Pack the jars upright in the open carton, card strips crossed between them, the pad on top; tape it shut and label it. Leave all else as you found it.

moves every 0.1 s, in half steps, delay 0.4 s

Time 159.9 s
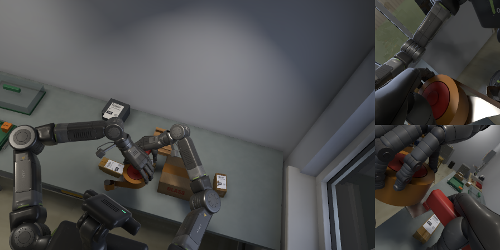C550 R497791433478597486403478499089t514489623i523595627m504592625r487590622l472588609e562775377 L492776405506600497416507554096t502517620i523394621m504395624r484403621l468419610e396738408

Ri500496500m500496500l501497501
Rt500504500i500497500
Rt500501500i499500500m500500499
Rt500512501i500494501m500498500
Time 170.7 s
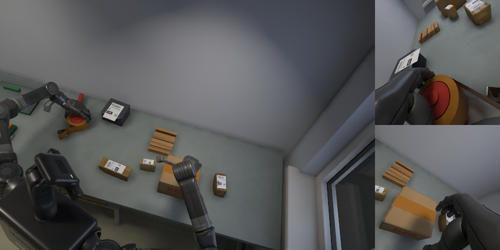C550 R542779412501600500540500592073t515503625i521591626m504591625r487591621l473593608e558761321 L406835512509600498401509505096t502516619i524394622m504395624r484403621l467419610e346768452

Lt504507496i499487492m500489494r501490499l502486497
Lt514512492i498482489m500488492r502481493l503481494
Lt516512491i498485491m500488492r503479490l504477489
Lt508504498i498493496m500493495l502482489
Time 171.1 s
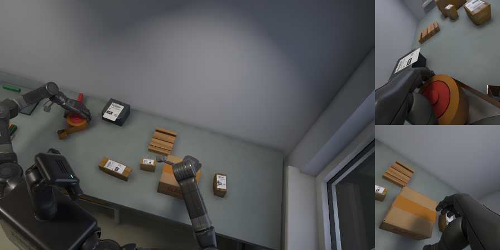C550 R542779412501600500540500592073t515503625i521591626m504591625r487591621l473593608e558761321 L406835512509600497401509505096t502519618i524391620m504393624r484400621l467418610e346768452

Lt502500502i499499501l502483488
Lt502499502i499502502l501488491
Lt498498500i500504503l501492493
Lt500499500i500504503l500497497
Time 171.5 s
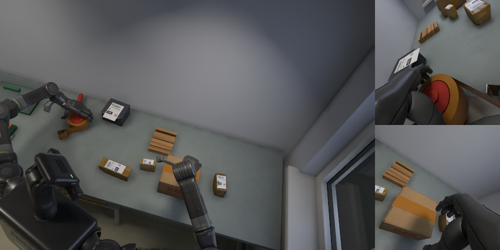C550 R542779412501600500540500592073t515503625i521591626m504591625r487591621l473593608e558761321 L406836512509600497401509505096t515532610i522374610m504380616r486380614l470396602e346768452

hold
hold
hold
hold
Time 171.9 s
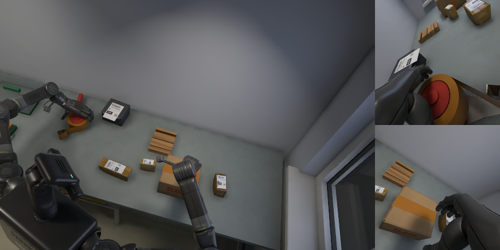C550 R542779412501600500540500592073t515503625i521591626m504591625r487591621l473593608e558761321 L406836512509600497401509505096t515530613i521376612m504377615r487377611l472382591e346768452

hold
L500498500
L500500500
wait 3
R500500494t500504500i500496500m500495500r500494500l500490502 L499482498t500495503i500506504m500505504r501507504l501505505
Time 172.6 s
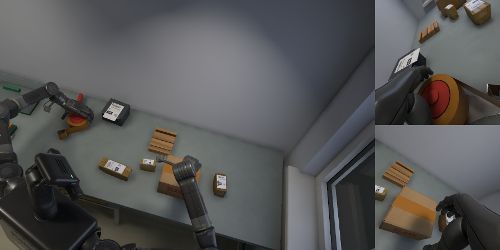C550 R542779412501600500540500592073t515503625i521591626m504591625r487591621l473593608e558761321 L406836512509600497401509505096t515529613i521378614m504377615r487377611l471381590e346768452

R503500490 L499464498t500489507i500512508m500511508r501512508l501510509
R503500490499500502500m500495500r500494500 L501438498t500488507i500512508m500512508r500513508l500511509
Rt500503500i500496500m500495500r500495500l500495500 L501420496i500512507m500512507r500512507l500511508e487468495
Rt500503500i500496500m500495500r500495500l500496500 L501404498i500512505m500512504r500512504l500509506e487464495
Rt500504500i500496500m500495500r500495500l500496500 L501396498t500497502i500513503m500512502r500511502l501510506e491460496
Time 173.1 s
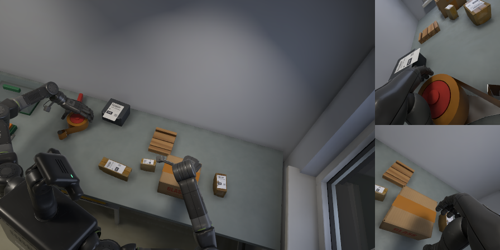C550 R542780411501600500540500592069t515505625i521589626m504588625r487588621l473588609e558761320 L406834512509600497401509505096t515527614i521381616m504380617r487380613l472383593e346768452

Rt500504500i500496500m500495500r500495500l500496500 L505394497501496498500t500495503m500511501r500511500l500508504
Rt500504500i500496500m500495500r500495500l500496500 L509396496503492497500t500491503i500509500m500512500r500511500l500508504
Rt500504500i500496500m500495500r500495500l500496500 L520418493506480491500t500486503i500511500m500512500r500512500l500509504
Rt500504500i500495500m500495500r500495500l500496500 L536440489510466484500t500486502i500513500m500512500r500512500
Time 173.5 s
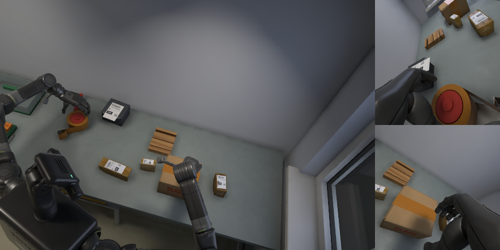C550 R542780411500600500540500592060t515508625i521584626m504582625r488582621l473580609e558761319 L406819512509600498401509505096t515516621i521396625m504395625r488396622l472397603e343762451

Rt500505500i500495500m500495500r500495500l500496500 L549466486516452479500t500488501i500513500m500512500r500512500l501510502
Rt500505500i500494500m500495500r500495500l500496500 L558484484519444476500i500512500m500512500r500512500l500512501
Rt500505500i500494500m500495500r500496500l500496500 L556492484516448477500t500495498i500512500m500512500r500512500l500511500
Rt500505500i500494500m500495500r500496500l500495500 L547492485514456479500t500492499i500505500m500505500r500505500l500509499
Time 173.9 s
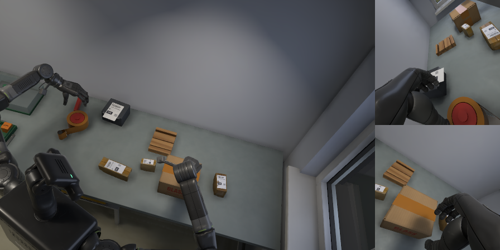C550 R542780411500600500540500592050t515513625i521579626m504576625r488576621l473575609e558761319 L409800512513599502401513496081t515506624i521410625m504410625r488410622l472408608e339756449

R501498498t500505500i500494500m500495500r500496500l500495500 L542494488513462483500t500490500i500505500m500505500r500504500l500503499
Rt500506500i500494500m500495500r500496500l500495500 L538494487511466482500t500488500i500502500r500502500l500503500
Rt500506500i500494500m500495500r500496500l500495500 L537496487510468484500t500488500
Rt500506500i500494500m500495500r500496500l500494500 L534496488510470486500t500494499i500504499m500502499
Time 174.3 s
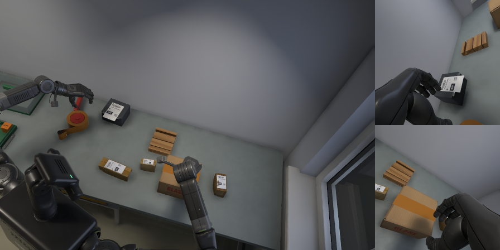C550 R542780411500600500540500592037t515519625i521572626m504570625r488570621l472570609e558761319 L420797510524595520411530465055t515495625i521425625m504425625r488425622l472422610e330757442

Rt500506500i500494500m500495500r500496500l500494500 L534496490509470488500t501483497i500510498m500505499
Rt500506500i500494500m500495500r500496500l500494500 L537494491510466486500t500498500i500499500m500500501
Rt500506500i500493500m500495500r500496500l500494500 L544494491513458483500t500491499i500502500m500502500e536528528
Rt500506500i500493500m500495500r500496500l500494500 L553492489516452477500t499505501i500494501m500497500e554536539
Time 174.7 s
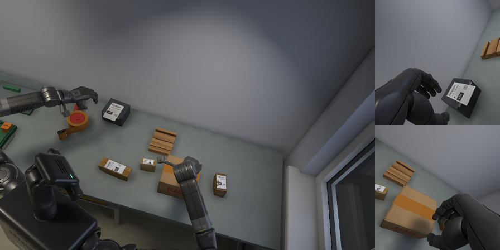C550 R542780411500600500540500592024t515525625i521565626m504564625r488565621l472564609e558761320 L428796509528590533425542449038t515481624i521428625m504428625r488428622l472425609e329757441

Rt500506500i500493500m500495500r500496500 L555492488519450476500e571540545
Rt500506500i500494500m500495500r500496500 L555488488518452478500m500498500
Rt500506500m500495500r500496500 L542492490513462483500
Rt500506500r500496500 L527494493509476490500
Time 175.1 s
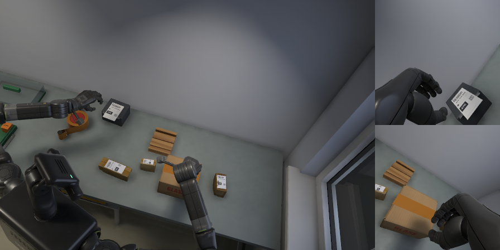C550 R542780411500600500540500592010t515532625i521557626m504558626r488560621l472556610e558761320 L436796507527585546445553436027t515473623i521432625m504430625r488428622l472426609e333760444

Rt500505498i500498499m500498499r500495500 L509496496505488495500
Rt501509497i500497499m500498499
Rt501504498i500499499 L498498499500498500500
Rt501506499i500499500
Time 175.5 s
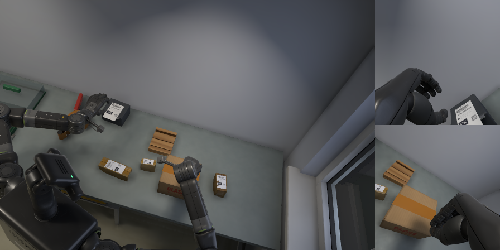C550 R542780411500600500540500592000t515538625i521550626m504552626r488556621l472553610e558760319 L446794506522576562473565429034t515477624i521429625m504428625r488428622l472426609e347768453

hold
hold
Rt501504499
Rt501503499
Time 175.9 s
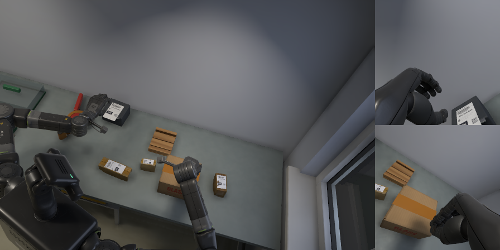C550 R542780411500600500540500592000t515540624i521549625m504550625r488551621l472553610e558760319 L446794506521574563476567430034t515478624i521428625m504428625r488428622l472426609e351769454

Rt500502499i500499499
hold
hold
hold
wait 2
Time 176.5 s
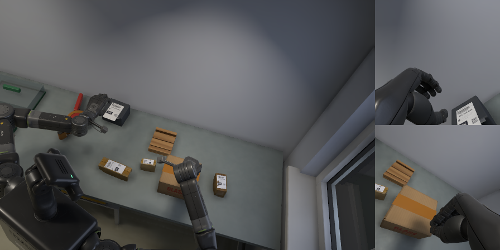C550 R542780411500600500540500592000t515540625i521550626m504550625r488551621l472553610e558760319 L446794506521574563476567429034t515478624i521428625m504428625r488428622l472426609e351769454

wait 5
Rt501504498
hold
hold
Rt501505499 L499516496504500499500
Rt501505499 L498538493509500496500
L495564488514500495500
L495576488519500492500e503542495
L495584486519500492500e510546494
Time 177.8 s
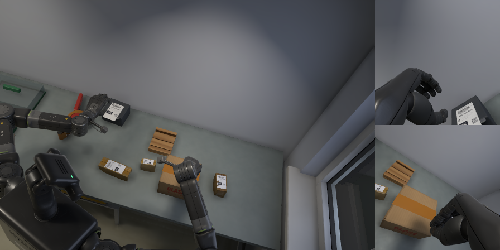C550 R542780411500600500540500592000t514539624i521548625m504549625r488551621l472553610e558760319 L446794506521574563476567429034t515478624i521428625m504428625r488428622l472426609e351769454

L495584486519500492500e514548493
L496576491516502494500e514544493
L501564498511502497500
L503544511507500498500
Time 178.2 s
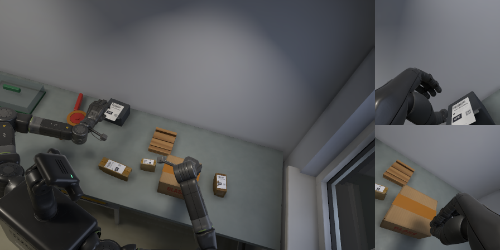C550 R542780411500600500540500592000t514539624i521549625m504549625r488551621l472553610e558761319 L446805504523568570478573435034t515478624i521428625m504428625r488428622l472426609e351775453

Rt500504498 L508528519504500499500
Ri501501500 L507512527
L510502532
L510496532
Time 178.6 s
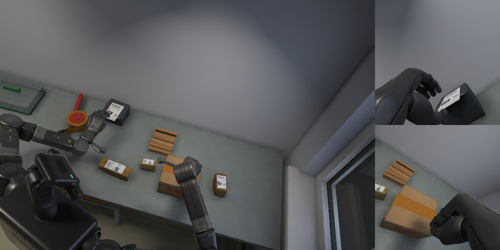C550 R542780411500600500540500592000t514539624i521549625m504549625r488551621l472553610e558761320 L445820503526559576481581444034t515478624i521428625m504428625r488428622l472426609e354784452

L507496527
L504498516
L501498504
hold
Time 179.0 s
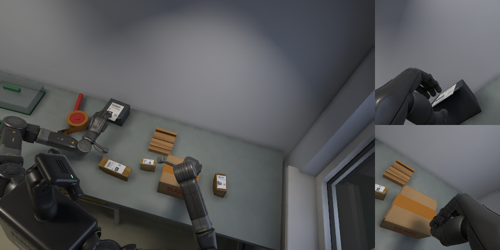C550 R542780411500600500540500592000t514539624i521548625m504549625r488551621l472553610e558761320 L447824508526558577481582446034t515478624i521428625m504428625r488428622l472426609e357786453

hold
hold
hold
L498500499
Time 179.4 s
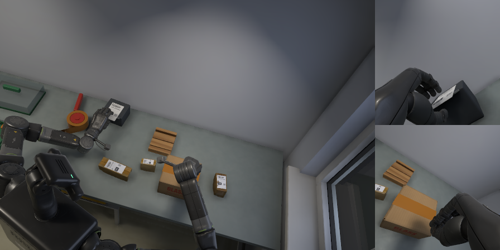C550 R542780411500600500540500592000t514539624i522548625m504549625r488551621l472553610e558761319 L449824512526558577481582446034t515478624i521428625m504428625r488428622l472426609e358786453

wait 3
Lt500498500i500502500m500502500r500503500l500502500
Lt500496500i500504500m500504500r500505500l500505500
Lm500504500r500505500
Lt500496500i500504500m500504500r500505500l500505500
Li500504500m500504500r500505500l500505500
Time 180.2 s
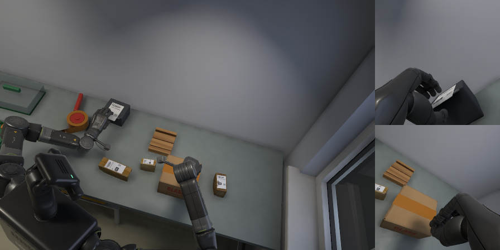C550 R542780411500600500540500592000t514539624i522548625m504549625r488551621l472553610e558761319 L448824512526558577481582446034t515478624i521428625m504428625r488428622l472426609e358787453

Lt500497500i500504500m500504500r500505500l500505500
Lt500497500i500504500m500504500r500505500l500506500
Lt500497500i500504500m500504500r500505500l500506500
Lt500497500i500504500m500504500r500505500l500506500
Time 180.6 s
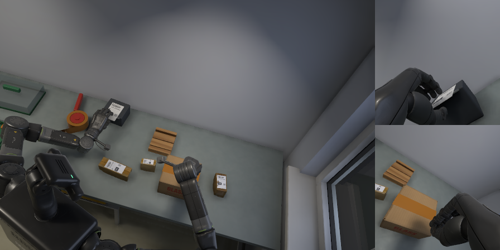C550 R542780411500600500540500592000t514539624i522548625m504549625r488551621l472553610e558761319 L449824512526558577481582445025t515473624i521433625m504433625r488434622l472431609e358787453

Lt500497500i500504500m500504500r500505500l500506500
Lt500496500i500504500m500504500r500505500l500506500
Lt500496500i500504500m500504500r500505500l501506500
Lt500496500i500504500m500505500r500505500
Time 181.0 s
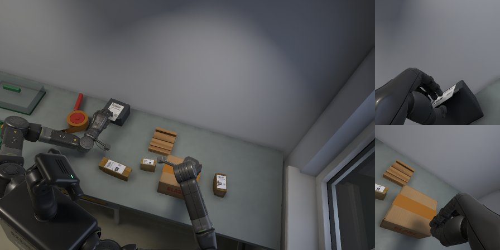C550 R542780411500600500540500592000t514539624i522548625m504549625r488551621l472553610e558761319 L449824512526558577481582446017t515470624i521438625m504438625r488440622l472439609e358787453

Lt500496500i500504500m500505500
Lt500496500i500505500m500505500
Lt500496500i500505500m500504500
Lt500495500m500500499
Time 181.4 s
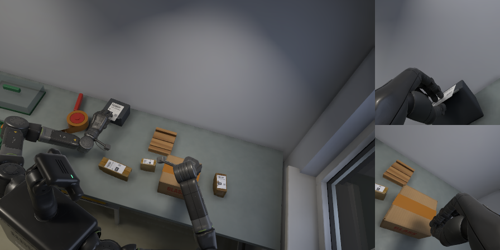C550 R542780411500600500540500592000t514539624i522548625m504549625r488551621l472553610e558761319 L449824512526558577481582446008t515466624i521443625m504443625r488446622l472446610e358787453

L498498499t500495499i500502499m500502499r500504500l500503500
Lt501487495i500506497m500504498
Lt502480491i499510495m500506497r500503498
Lt503478490i499510495r501505498
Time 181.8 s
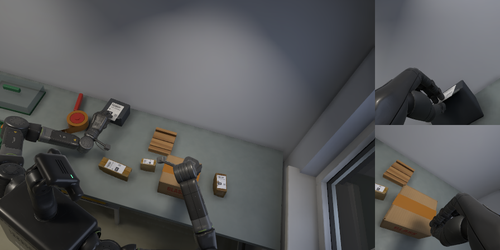C550 R542780411500600500540500592000t514539624i522548625m504549625r488551621l472553610e558761319 L449824512526558577481582446003t515464625i521447626m504446626r488449622l473447609e358786453

Lt503479492i499510496m501506497
Lt502481493m501507497r501505498
Lt502482493
Lr501506497
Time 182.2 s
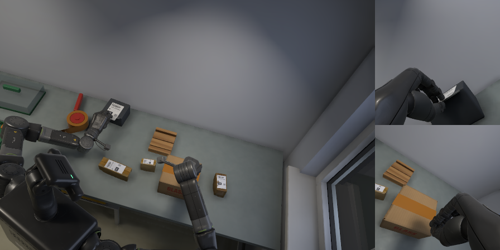C550 R542780411500600500540500592000t514539624i522548625m504549625r488551621l472553610e558761320 L449824512526557578481582446000t515461624i521448625m504447625r487449622l473450610e358786453

hold
R503500505502496499500 L497498495
R513504514504486499500 L494488490
R531512531508470500500 L492472483e489484501
R549518548513452499500 L492456477501500498500e485478502
R561522559515442498500 L492436481505498497500e485474502
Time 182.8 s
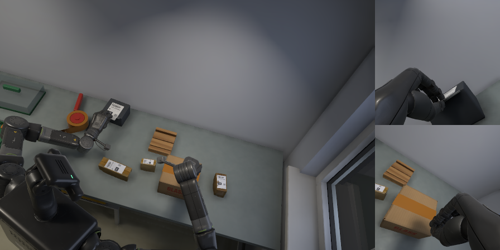C550 R542780411500600500540500592000t514539624i522548625m504549625r488551621l472553610e558761320 L449824512526557578481582446000t515460624i521448625m504447625r487450622l473450609e358786453

R562526564515442498500 L497420489507500498500i499511495m500504498r500501500e485474502
R552522555513452497500 L499404496509500496500e485470502
R535516538511466499500 L501404496512500495500e487470503
R518504519507480498500 L509410488512506495500
